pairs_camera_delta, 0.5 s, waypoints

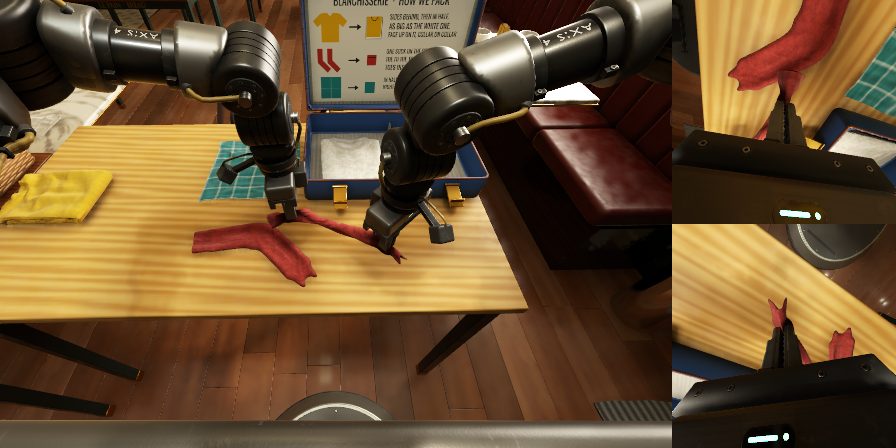R 95 33 536, -4 59 80, -72 54 -43, 3. L -92 -26 583, 5 61 79, -12 -78 61, 3. Base. Head 0 52. Camera 558, 0 -61 -79

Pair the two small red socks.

R: position x=-184 y=-12 z=+27 rotation rx=-0.1 ry=-1.6 rz=-1.4 grip=-1 | L: position x=-186 y=-7 z=+22 rotation rx=-0.2 ry=-1.3 rz=-1.8 grip=+1 | base forward=+0 left=+0 turn_left=+0.0
